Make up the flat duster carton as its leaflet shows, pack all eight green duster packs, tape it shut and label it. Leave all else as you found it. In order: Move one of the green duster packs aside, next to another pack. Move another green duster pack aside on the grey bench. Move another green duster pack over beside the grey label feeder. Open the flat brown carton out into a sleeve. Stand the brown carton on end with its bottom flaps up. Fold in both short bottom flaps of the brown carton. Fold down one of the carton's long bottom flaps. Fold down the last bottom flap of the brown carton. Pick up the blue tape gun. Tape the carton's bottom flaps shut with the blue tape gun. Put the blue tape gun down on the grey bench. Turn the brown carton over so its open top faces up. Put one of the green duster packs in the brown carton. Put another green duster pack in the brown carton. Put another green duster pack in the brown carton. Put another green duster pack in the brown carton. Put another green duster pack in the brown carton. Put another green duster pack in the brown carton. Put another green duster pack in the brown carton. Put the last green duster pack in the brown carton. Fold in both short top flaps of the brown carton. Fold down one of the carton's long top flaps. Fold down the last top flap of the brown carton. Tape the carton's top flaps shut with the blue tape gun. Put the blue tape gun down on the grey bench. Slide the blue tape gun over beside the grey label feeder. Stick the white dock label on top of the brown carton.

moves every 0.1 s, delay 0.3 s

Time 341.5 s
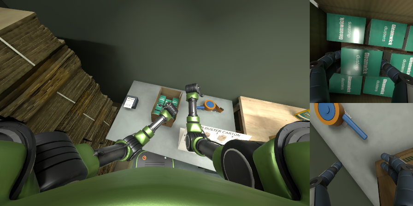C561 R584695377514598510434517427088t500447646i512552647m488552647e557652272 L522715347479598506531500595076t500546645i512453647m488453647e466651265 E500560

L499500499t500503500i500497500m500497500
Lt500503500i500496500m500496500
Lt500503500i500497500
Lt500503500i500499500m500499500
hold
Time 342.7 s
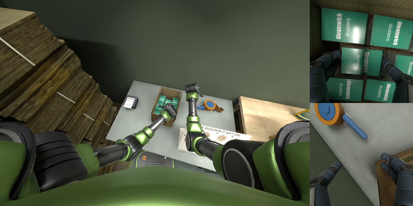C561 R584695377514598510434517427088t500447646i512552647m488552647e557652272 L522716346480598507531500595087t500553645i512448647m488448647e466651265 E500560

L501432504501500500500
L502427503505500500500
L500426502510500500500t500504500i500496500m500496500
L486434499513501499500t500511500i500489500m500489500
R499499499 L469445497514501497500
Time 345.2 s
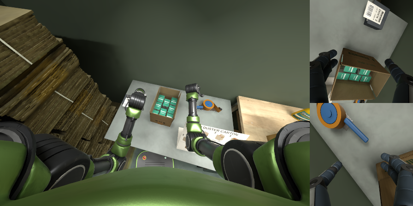C561 R586695376515598510434518427088t500447646i512552647m488552647e559652272 L477665347497597525501475597108t500563645i512438647m488438647e448656247 E500560

hold
hold
hold
hold
hold
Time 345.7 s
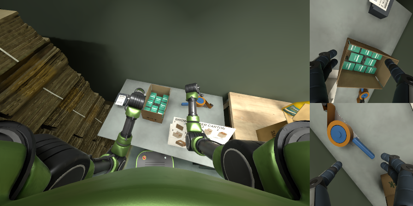C560 R581695378513599510434517427088t500447646i512552647m488552647e554652274 L473664349495596526501474597108t500563645i512438647m488438647e443657249 E500560

hold
R504500498
hold
hold
L496500500
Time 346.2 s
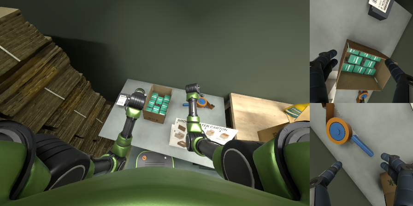C561 R584695377514598510434517427088t500447646i512552647m488552647e558652272 L476664348496597526501474597108t500563645i512438647m488438647e447657247 E500560

hold
hold
hold
R496494500498501500500t500504500i500496500m500496500 L513513499496504499500
R490488503496502499500t500512500i500488500m500488500 L523527500493509497500
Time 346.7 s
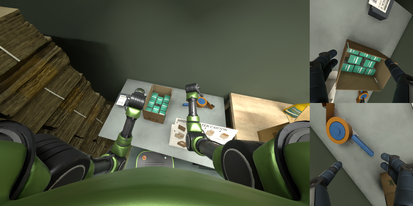C561 R584695377514598510434517427088t500447646i512552647m488552647e558652273 L476664348496597526501474597108t500563645i512438647m488438647e447656247 E500560

R483480506494503499500 L531537500490512496500
R478476507492504499500t500511500i500488500m500488500 L531538498490512495500
R475474506491504500500t500512500i500488500m500488500 L523527497493509496500
R473474506491503500500t500512500i500488500m500488500 L514515497496505497500
R472474505491503500500t500512500i500488500m500488500
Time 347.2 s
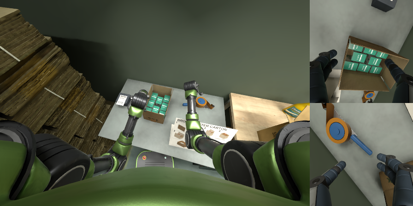C561 R581691378515599505432514428068t500457646i512542647m488542647e557651276 L482672348500598519509481598108t500563645i512438647m488438647e447656249 E500560

R471475505491502500500t500512500i500488500m500488500
R469477506491502500500t500513500i500487500m500487500
R468478507492501500500t500502499i500498499m500498499
R467480508492500500500t500506499i500495499m500495499
R467482508493500501500t500502500i500498500m500498500
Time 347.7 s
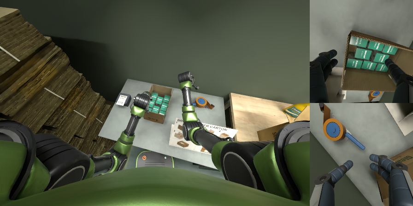C561 R570682381515599493429506429033t500474646i512525647m488525647e554646286 L487678347504599514514486598108t500563645i512438647m488438647e448656250 E500560

R466485509493499501500t500505499i500496499m500496499
R466487510494498502500t500507498i500494499m500495499
R465490512495497502500t500501500i500500501m500500501
R466493513496496503500t500502500i500499500m500498500
R466497514497495503500t500499502i500500501m500499501
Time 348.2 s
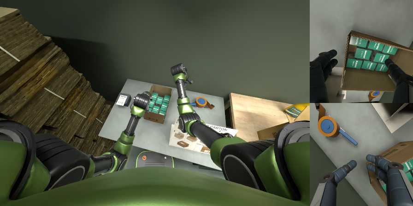C561 R558675384515597483429498429020t500481645i512518646m488519646e549640296 L487678347504599514514486598108t500563645i512438647m488438647e448656250 E500560

R466500514498495504500t500501500i500498499m500498499
R466503515500495505500t500499500i500501500m500501500
R468506516501496506500i500499500m500499500
R468509516503497507500m500500501
R469510516504497507500
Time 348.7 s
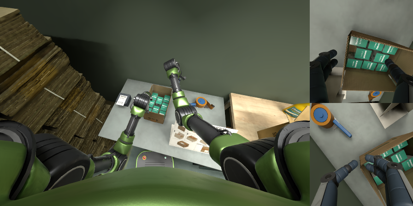C561 R544674389512597478434492425015t500484645i512516646m488516646e543633304 L487678347504599514514486598108t500563645i512438647m488438647e448656249 E500560

R469511516505498508500
R470510516506499509500t500500501
R473508514506500509500
R478507511505501508500
R486504506
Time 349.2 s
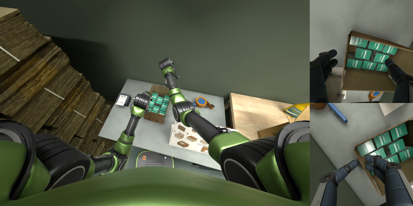C561 R532677396504598482438489422016t500483645i512516646m488516647e539629308 L487678347504599514514486598108t500563645i512438647m488438647e448656249 E500560

R492501503502501503500
R497500500
hold
hold
hold
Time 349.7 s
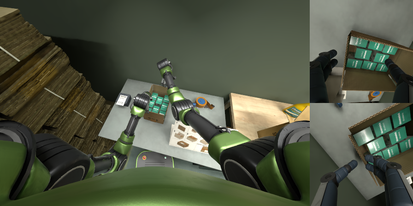C561 R524680400496599487438488422016t500483646i512516646m488516647e538627310 L487678347505599513514486598108t500563645i512438647m488438647e448656249 E500560

hold
R501499499
R502499499 L501500499
hold
R502500498
R501500498
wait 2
R499510499 L500510499
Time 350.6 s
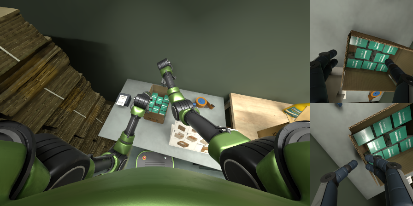C561 R525680400496599488438488422016t500483646i512516646m488516647e538627310 L487678347504599513514486598108t500563645i512438647m488438647e448656249 E500560

R498520500501499500500 L499520499
R498524499 L499526499
R499521498 L500523500
R498513493 L502514505
R496506486500500500500 L504506511
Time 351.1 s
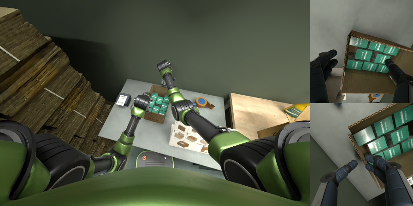C561 R524684400496599488438488422016t500483646i512516646m488516647e538627309 L487681347504599513514486598108t500563645i512438647m488438647e447656249 E500560

R494501479498500500500 L506501519
R492501473496500501500 L508500523
R490504469494500502500 L509503526
R489509466492500503500t500501499 L510507528500500500500
R490515466491500503500 L510511529499500500500m500503500
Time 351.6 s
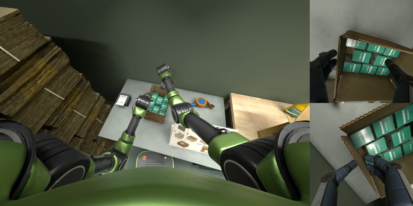C561 R523688396496599487439488422016t500482646i512516646m488516647e538630307 L488686351504599513514486598109t500563645i512438647m488437647e448656250 E500560

R491520468491500503500t500503499 L510515528m500505501
R492523473492500503500t500504499 L509520526498499501500i500502500
R493525477492500503500 L509524524498499501500m500506501
R494527482492500502500t500504499 L508528521497499501500i500503501m500507502
R495527486492500502500 L506530517496499501500
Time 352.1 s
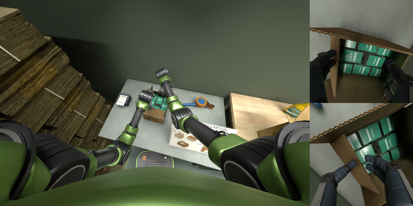C561 R519692385493597478439478424018t500481646i512516646m488516647e538635301 L492690362504599512515488598111t500563645i512436646m488434645e452655260 E500560

R497527490493500502500t500504499 L505532513495500502500m500506502
R498525493493500503500 L504533510494500502500
R499520496 L503530506494500502500m500505501
R500513497 L501524503495499502500
Rt500500501 L501515500497499501500
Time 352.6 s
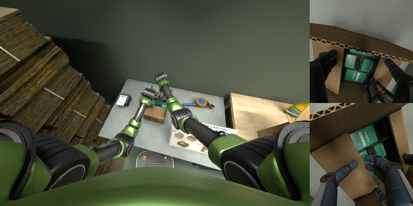C561 R517702379490594468440469426015t500484645i512516646m488516647e538635300 L494701370502600505515495599108t500563645i512438647m488438647e456652269 E500560

R500503498t500499501 L500508499
Rt500497502 Lm500503501
Lm500502501
Rt500496501 Lm500501501
Rt500496501
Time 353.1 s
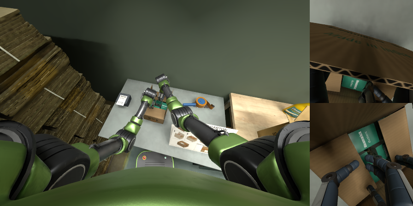C561 R517706378489593465441466427013t500486645i512516646m488516647e537633303 L495708371500600499514501599107t500563645i512438647m488440647e458650274 E500560

Rt500496501 Li500499499
R501497500 Lm500499500
R501485500t500495501 Lt500500501i500499500
R500470499t500496501
R500454499t500499500
R502444500500503500500t500505500i500496501m500495500 Lt500501500m500499499
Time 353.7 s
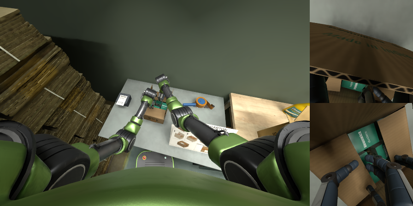C561 R517707378489593465441465427014t500484645i512516646m488516647e537633303 L495708371500600499514501599107t500564645i512438647m488440647e458650274 E500560

R515442505503515503500t500506499i500496500m500494499
R529445510506530506500t500506500i500495500m500494500
R540452510509543510500t500506500i500494500m500494500 Lt500497500i500503500m500502500
R543460506510551512500t500505500i500495500m500495500 Lt500494501i500505501m500505501
R540472496511554513500t500506500i500495500m500494500 Lm500504501
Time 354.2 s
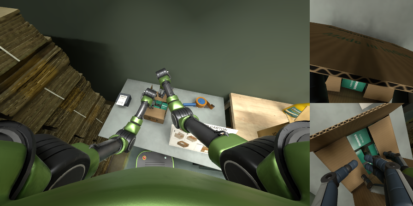C561 R518690379487593467438466429012t500485646i512514647m488513647e538635301 L495708371500600499514501599108t500563646i512437647m488439647e458651274 E500560

R534484484511555514500t500503500m500498500 Lt500496501i500503501m500502501
R524498469511555515500t500506497i500494498m500495498 Lt500499500m500500501
R515508457510554516500t500514493i500488495m500488495 Li500501500m500499500
R506515451508547516500t500521488i500483491m500482491 Lt500501500
R501516452506537514500t500518489i500485492m500485492 Li500499500m500498500
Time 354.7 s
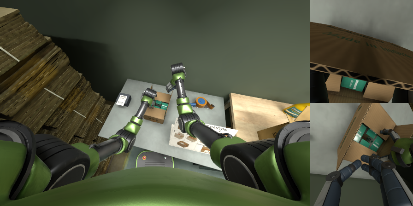C561 R532676380460592498412461475000t500492646i512507647m488506647e549641294 L495708371500600499514501599104t500561646i512439647m488441647e458650274 E500560

R499512466504524509500t500510495i500491496m500491496 Lt500501500
R499507481t500503499i500497499m500497499
Rt500497502i500502501m500501501
Rt500498501m500501500
hold
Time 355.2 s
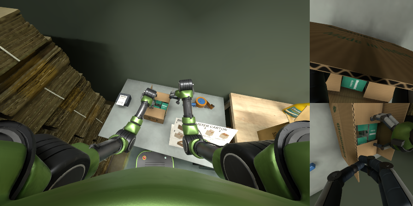C561 R535680365453581535420444522000t500498642i512502645m488502645e553653268 L495708371500600499514501599105t500562646i512439647m488440647e458650275 E500560

Li500501500
hold
Ri500499500 Lt500499500
R499500499
Lt500500499
hold
Lt500501500i500499500
R499499499 Lm500499499
Rm500499500
hold
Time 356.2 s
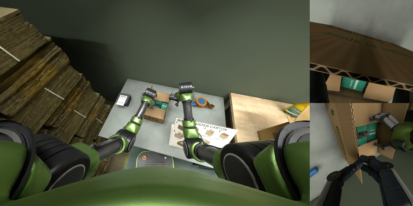C561 R535681364453580538422443525000t500495644i512504646m488504646e553654265 L495708371500600499514501599105t500562645i512439647m488439647e458650275 E500560

hold
R499505500
R499510500499500501500
R499513500
R498512500t500501500 Lt500501500
R494509501t500503499i500496498m500496498
R488509503t500509495i500489494m500489494
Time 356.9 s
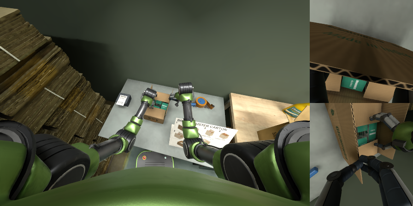C561 R535682364453580537422443525000t500495644i512504646m488504646e553654265 L495708371500600500514500599106t500562646i512439647m488439647e458650275 E500560

R481510505t500505498i500491496m500491496
R475512507t500500501i500494498m500495498
R473515507t500498502i500496499m500496499
R474517507t500497502
R476517506
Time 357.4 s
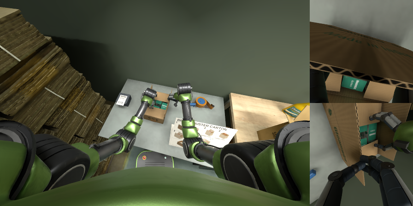C561 R532684366452580537423442525000t500501641i512505646m488504646e553654267 L495708372500600500514500599107t500563646i512439647m488439646e458650275 E500560

R479517505
R483515504
R488513502
hold
R497507499
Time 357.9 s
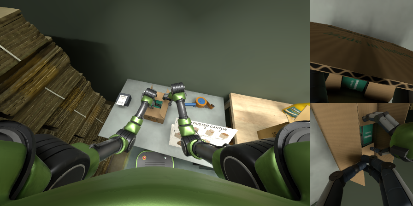C561 R523688369452579537423442525000t500502641i512508647m488505647e551653270 L495708372500600500514500599107t500563646i512438647m488439646e458650275 E500560

hold
hold
hold
R498507499
R495510501 L499500499
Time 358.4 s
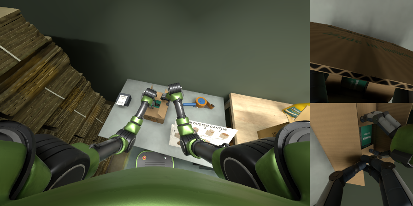C561 R519690370452579537423442525000t500502641i512507647m488505647e550653270 L495708372500600500514500599107t500562646i512438647m488439646e458650275 E500560

R491514502 L499493499
R489518502 L498484499
R489521502 L497465500
R491523502 L495448501t500497500i500503500m500505500
R495523500 L492434502t500489500i500511500m500511500
R500523499 L490431503500499499500m500505500
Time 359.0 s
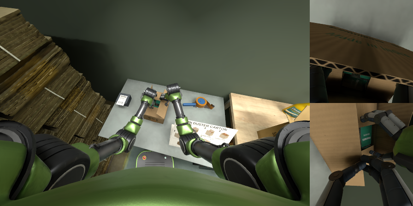C561 R517693370452580537423442525000t500502641i512507647m488505647e549652271 L495706371500600499514501599107t500563646i512438647m488439646e458650275 E500560

R508523496 L492446505501491492500t500496499i500504499m500505500
R514523494 L496465507502481483500t500497499i500503499m500503500
R514523494 L501479509502471473500t500498500i500502500m500505500
R511521495t500500501i500489496 L505481511502464465500t500498500m500502500
R507519496t500500501i500488495m500495497 L507478511500461460500m500501500
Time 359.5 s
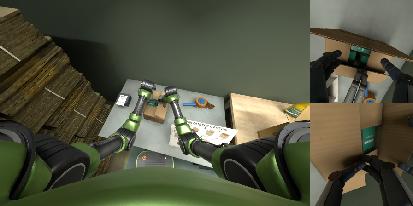C561 R515701371452580537423442525000t500500642i512508648m488506647e549652271 L492684373502600500512500599089t500553646i512447647m488446646e458650277 E500560

R504515496t500501500i500487495m500494497 L508473511499460458500
R502510497i500486494m500493496 L508469510497460457500
Rt500501500i500485494m500492497 L508465509495460456500
L506462508492461455500
Rt500502499i500484493m500490496 L504461507490462455500
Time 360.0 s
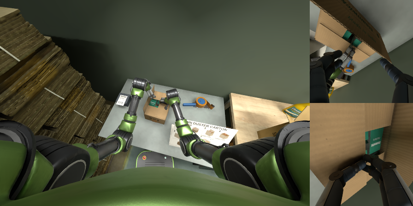C561 R518708370452580537423442525000t500502642i512512649m488505647e550653269 L494675377543589512467504594085t500552645i512449647m488449646e454651274 E500560

L500460507488463455500
Rt500503498i500482492m500489495 L498461505486463455500
Rt500504498 L494464504484464455500
Rt500505497i500481492m500488495 L492467502482464456500
Rm500488494 L489473500480465456500
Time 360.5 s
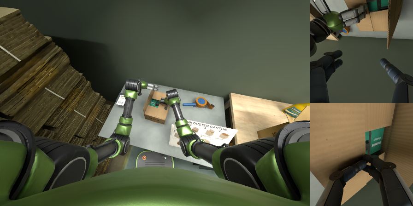C561 R518708370452579538423442525000t500502642i512512649m488505647e550653269 L497662381573559534438538568085t500552645i512449647m488449646e451653270 E500560

Rt500506496i500481491m500487494 L487478498478465457500
Rt500507496i500480491 L485485495475465458500
Rt500507496m500486494 L485493492473466459500
Rt500508495i500479490m500486493 L485501488471466461500
Ri500478490m500485493 L485510484469466462500
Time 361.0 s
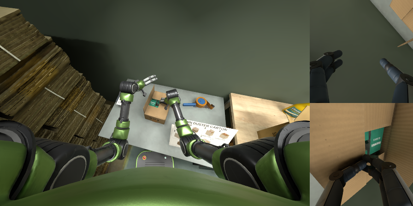C561 R518708370452579538423441525000t500503641i512511649m488504646e550653269 L494647383573522565456588520085t500552645i512449647m488449646e449654265 E500560

Rt500509494i500478489m500485492 L486519480467467463500
Rt500507496i500480491m500486494 L487527476465467464500
Rt500501499i500484493m500492496 L489536471463467466500
Rt500495502i500490496m500497499 L492543467462468467500
Rt500492503i500492497m500499500 L495551462461468469500
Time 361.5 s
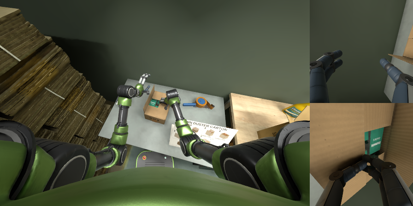C561 R518708370452579538423441525000t500503640i512511649m488504646e550653269 L487647379547519586510596473085t500552645i512449647m488449646e448656258 E500560

Rm500499500 L497557458461467469500
Rt500502500i500485494m500492497 L498564454461466470500
Rt500510495i500478490m500485493 L499567453462466471500
Rt500513491i500474487m500482490 L500563457467469474500
Rt500512492 L501554463474474479500
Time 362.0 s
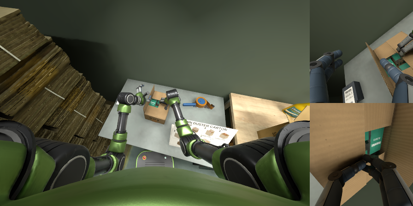C561 R518708370452579538423441525000t500501641i512512649m488505646e550653269 L483665366523549584565557449085t500552645i512449647m488449646e446657248 E500560

Rt500511493m500482491 L501536475483483486500
Ri500476488
L501507494
hold
hold
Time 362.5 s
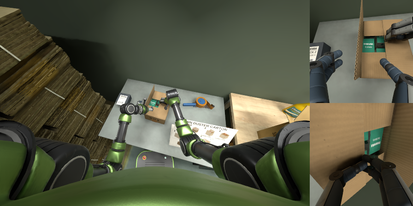C561 R518708371452579538423441525000t500504639i512510648m488503645e550653270 L483689350514575565594512467085t500552645i512449647m488449646e444656236 E500560

Rt500508495i500478489m500485492
Rt500502499i500483492m500490496
Rt500496502i500488495m500495499
Rt500491504i500492497m500500501
Ri500492497 L502499500
hold
R503506497t500496502i500489496m500497499
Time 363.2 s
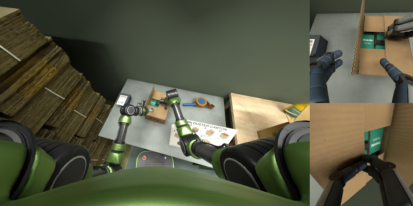C561 R518708371452579538423441525000t500503640i512510649m488504646e550653270 L483691349514577563595508469085t500552645i512449647m488449646e444656235 E500560

hold
hold
Rt500497502 L513497498500501500500
L525495495500502500500
Rm500496498 L531496493500503500500
L530498492
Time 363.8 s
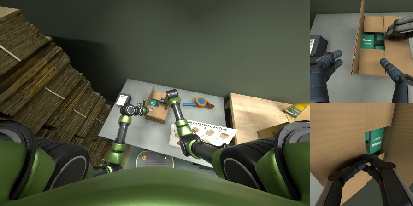C561 R518708370452579538423441525000t500501641i512512649m488504647e550653270 L483690349514577563595508469085t500552645i512449647m488449646e444656235 E500560

L527502492500501500500
Rt500497502m500495498 L525505492
Rt500498502i500488495 L524509492
Rt500499502i500487495m500494498 L523512492i500503500m500504501
Rt500500501i500487494m500493497 L521516493i500504500m500507501
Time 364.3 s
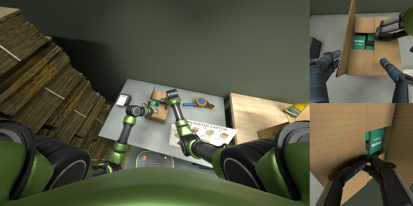C561 R518708370452579538423441525000t500501641i512512649m488505646e550653270 L493690347515577562594509467087t500552645i512448647m488447646e443656236 E500560

Ri500486494 L519519494i500505500m500509501
Rm500492497 L516521495i500505500m500511501
Rt500496502i500489496m500496499 L513523496m500512501
L509525497i500501500m500512501
L507527499i500499500m500512502
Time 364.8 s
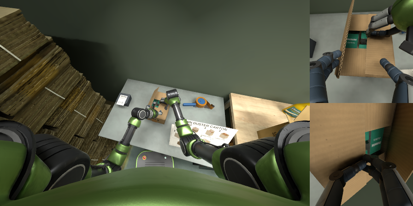C561 R518708371452579538423441525000t500502641i512512649m488505646e550653270 L500693345514576563594509467089t500552645i512448646m488443646e442656237 E500560

Rm500495498 L504526500m500510502
R502504497 L501525501
R502498497 L499521501i500499500
R503490497i500489495m500495498 L498518501
R505477497t500493503i500493496m500500499 Lm500504502
